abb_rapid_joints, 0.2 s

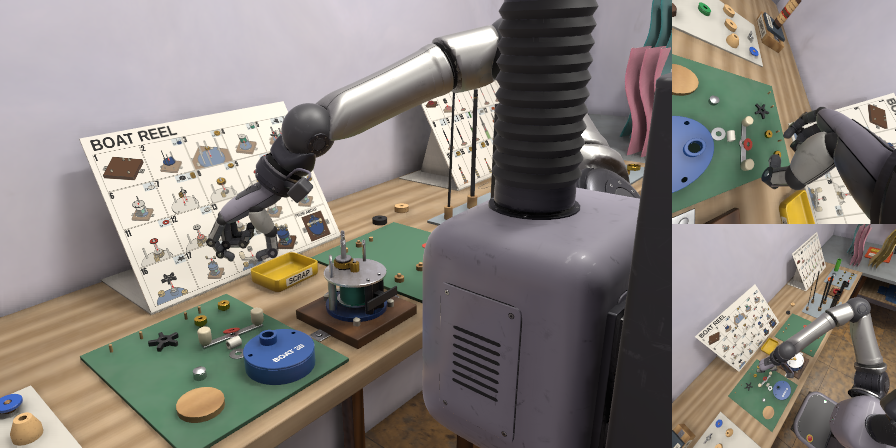R joints 138 36 53 117 -80 -37 35, 460 7 111, 0 0 -100, 75 66 1, 17, tips 14 18 91, 14 60 92, 6 36 62, -8 33 56. Torso joints 598. Base. Camera -158 409 429, 69 -64 -35, -69 -72 -5
MoveAbsJ [137.5,36.0,52.6,117.1,-79.6,-37.4,35.1], vmax, fine, tool0;
g_MoveTo 17.2;
Set_thumb [14.1,18.5,90.6];
Set_index [13.8,60.2,91.8];
Set_middle [5.6,36.4,62.2];
Set_ring [-7.9,33.5,55.8];
Set_torso [597.6];
Set_base [0.0,0.0,0.0];

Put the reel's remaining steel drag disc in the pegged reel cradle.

MoveAbsJ [143.4,50.1,50.6,123.3,-74.7,-43.7,24.2], vmax, fine, tool0;
g_MoveTo 17.3;
Set_thumb [13.3,18.4,90.7];
Set_index [13.4,60.2,91.7];
Set_ring [-7.9,33.5,55.9];
Set_base [0.0,-0.1,0.0];
